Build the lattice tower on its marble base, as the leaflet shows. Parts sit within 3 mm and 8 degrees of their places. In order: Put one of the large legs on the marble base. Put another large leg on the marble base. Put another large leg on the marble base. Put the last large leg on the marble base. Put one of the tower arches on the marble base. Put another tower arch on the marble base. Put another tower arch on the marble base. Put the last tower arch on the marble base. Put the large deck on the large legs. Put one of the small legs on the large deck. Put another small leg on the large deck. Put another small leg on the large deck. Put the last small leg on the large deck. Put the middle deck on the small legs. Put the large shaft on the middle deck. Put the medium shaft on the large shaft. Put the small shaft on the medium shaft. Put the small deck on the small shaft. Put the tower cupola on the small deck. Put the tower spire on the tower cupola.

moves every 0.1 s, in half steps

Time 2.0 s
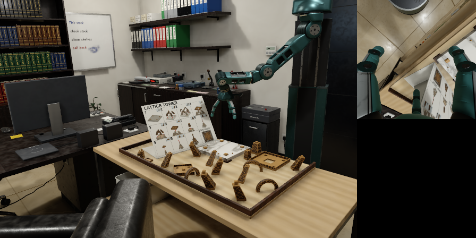C516 R569614661500600500447500415148t500416653i573542653m427542653e625549653

hold
R497496500500498500500t500506500i495497500m505497500
R492488500500496503500t500512500i490494500m510494500
R492480497500488503500t500511500i490494500m510494500
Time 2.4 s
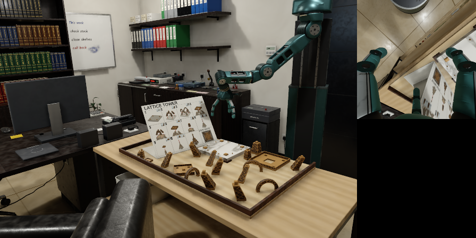C516 R568612661499600500449499414134t500424653i565538653m435538653e625549653

R496476493501480499500t500509500i491495500m509495500
R506478486503470492500t500506500i491495500m509495500
R521484481504460483500t500505500i491495500m509495500
R537492475506452473500t500505500i491495500m509495500
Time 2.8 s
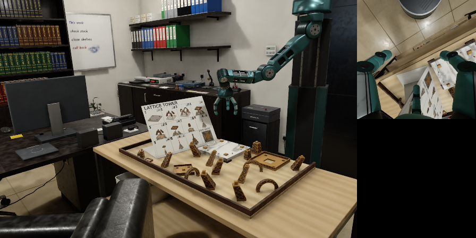C516 R571608658508600503472505404113t500433653i555532653m445532653e626551650

R548496470506446465500t500507500i491495500m509495500
R551496467505446463500t500508500i491495500m509495500
R547498465503448465500t500508500i490494500m510494500
R535498458500452473500t500508500i490494500m510494500
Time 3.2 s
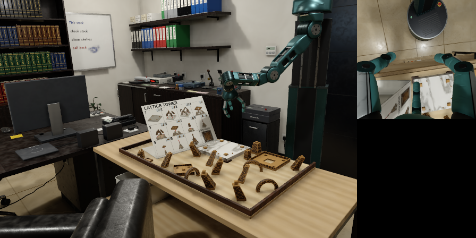C516 R582607651530594513514510401090t500442653i544526653m456526653e630553644

R520498447494456484500t500508500i490494500m510494500
R502498431486462496500t500508500i490494500m510494500
R487500414478466506500t500508500i489494500m511494500
R477500400471466513500t500511500i489494500m510494500
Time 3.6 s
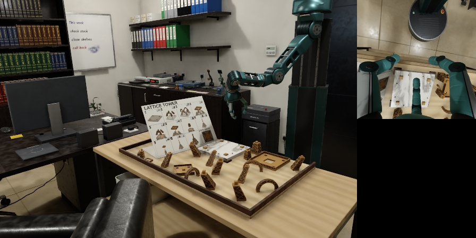C516 R581607635527596511541499409065t500452653i532519653m468519653e633555638

R475502393467464514500t500512500i495497500m505497500
R477504386467462511500t500512500i496498500m504498500
R480506386467458508500t500506499i498499499m502499499
R482506384469454507500t500507498i489493496m512493496
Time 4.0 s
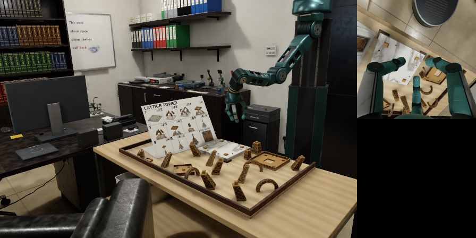C516 R576608609519598494567482428049t500464652i527516652m473516652e635553632

R483506386470456508500t500503500i499499500m501499500
R484504385471458510500t500504499i496498499m504498499
R486502386471458513500t500511497i490494496m510494496
R486500389472460514500t500500501i502501500m498501500
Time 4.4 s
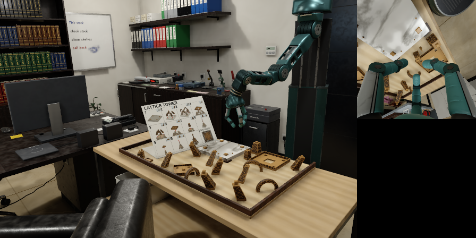C516 R573609584516597480588476458030t500472650i518511650m482511650e634549625

R489500396474462516500t500500502i505503502m495503502
R492500410478468515500t500496502i509505503m491505503
R494500427482476513500
R495500450485484511500
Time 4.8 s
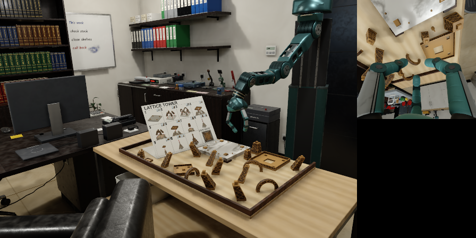C516 R571609566513594469596481482044t500469653i526515652m474515652e634544619

R497500470490490507500
R498500486494496505500
R499498493
hold
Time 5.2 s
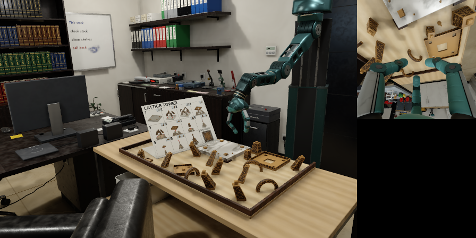C516 R571609562511593466598483486044t500469652i526515652m474515652e634545619

hold
hold
B502500495
B508500483
B517500466
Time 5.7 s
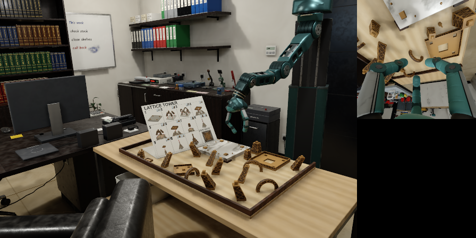C516 R568608564510593466597484484044t500469652i526515652m474515652e633545619

R494504500 B524499451
R492506500 B529498440
B533498434
B534498433
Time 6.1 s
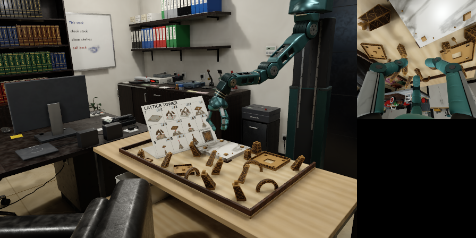C516 R543609579504593465593483467044t500469652i526515652m474515652e616545622

B533498434
B529498440
B525499451
B518499465
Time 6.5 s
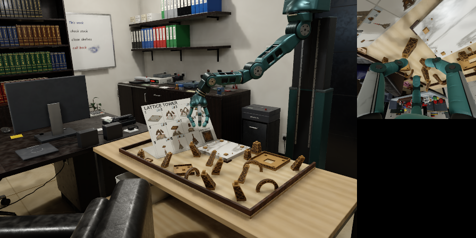C516 R520609599498593464586483451044t500469652i526515652m474515652e600544628

R503498499 B509500481
R505496498500500500500 B506500497
B516500510
R503498497 B532500520
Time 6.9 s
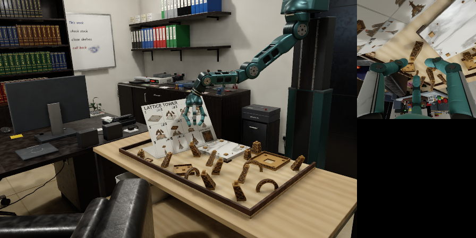C516 R516608600497593464584483449044t500469652i526515652m474515652e595544627

B545501527
R486514487 B550501531
B548501528
B539501522
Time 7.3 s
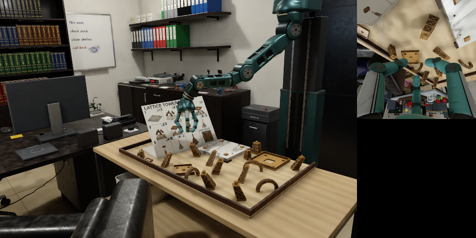C516 R503610573501594465588483456044t500469652i526515652m474515652e582544607

B523500513
R512488512
hold
hold
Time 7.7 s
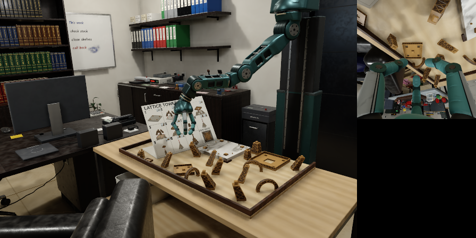C516 R502609566501593464589483458044t500469652i526515652m474515652e578544602

hold
hold
hold
hold
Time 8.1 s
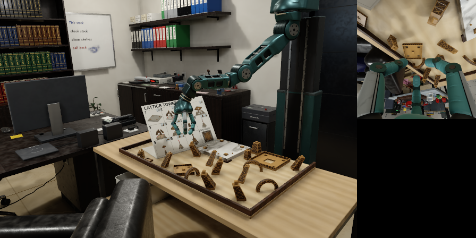C516 R501609566501593464589483458044t500469652i526515652m474515652e578544602

hold
hold
hold
R500504504503498499500
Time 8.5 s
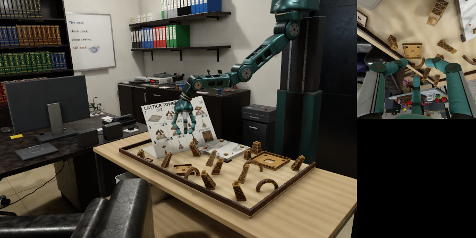C516 R501609567501593464589483458044t500469652i526515652m474515652e578544602

R502508513505496499500
R505512526511494497500
R507516539519490495500
R508520549525484494500
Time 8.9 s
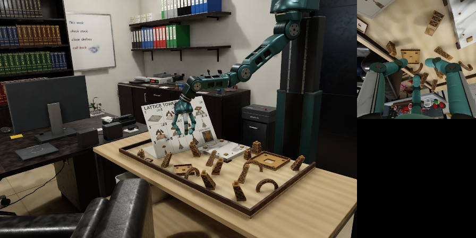C516 R502611572505596473591485461044t500469652i526515652m474515652e577544603

R510524553529480494500
R511526544526478495500
R510526530522480499500
R511532513512486503500
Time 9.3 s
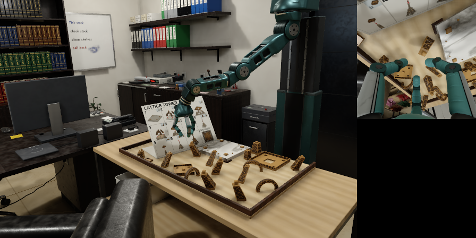C516 R504617582510599492595488473044t500469652i526515652m474515652e576542603

R512538500504492505500
R508530498501496505500
R507522500
R503510499499500502500
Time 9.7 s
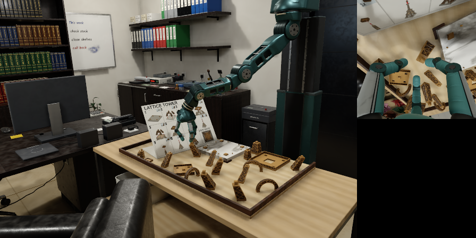C516 R506623582508600495597491476044t500469652i526515652m474515652e578545602

R500502500
hold
hold
hold
R503504502
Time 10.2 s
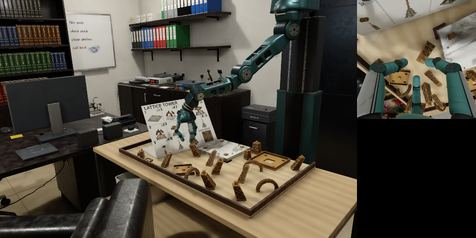C516 R506624582507600494597492476044t500469652i526515652m474515652e579546603

R505510503
R510518506
R514524508
R519532511
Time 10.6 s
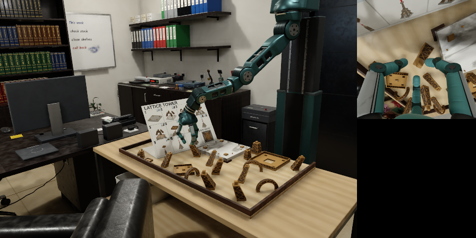C516 R509628584507600494597491476044t500469652i526515652m474515652e581548604

R521538512
R517536510
R514530508
R510522506
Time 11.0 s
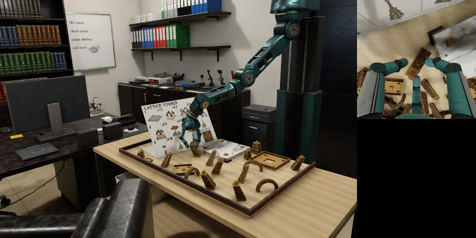C516 R512635586507600494597491476044t500469652i526515652m474515652e583551605

R507514504
hold
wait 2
Rt500505500i496498500m504498500
hold
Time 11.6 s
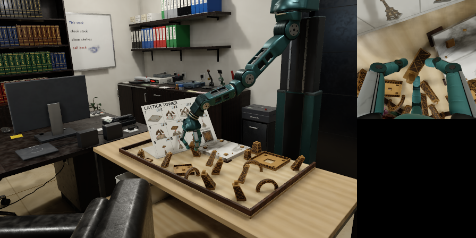C516 R513636586507600494597492476043t500470652i526515652m474515652e584552605

Rt500505500i496498500m504498500
Rt500505500i496498500m504498500
Rt500505500i496498500m504498500
Rt500505500i496498500m504498500
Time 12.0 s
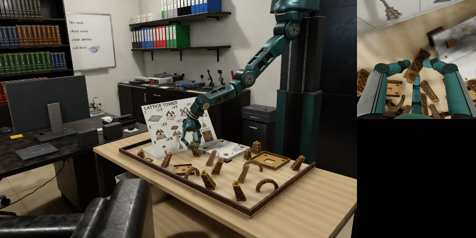C516 R513636586507600494597492476032t500476653i521512652m478513653e584552605

Rt500499500i496498500m500500499
Rt500504498i496497498m505497498
Rt500510495i488493494m513492493
Rt500516493i483490490m519489490
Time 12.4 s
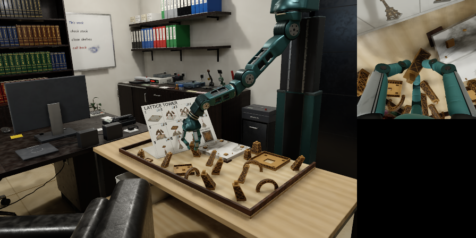C516 R513636586507600494597491476030t500477652i520511652m479512652e584552605

R501498498t500512495i486492493m515491493
R501494498
R498488499
R498480499
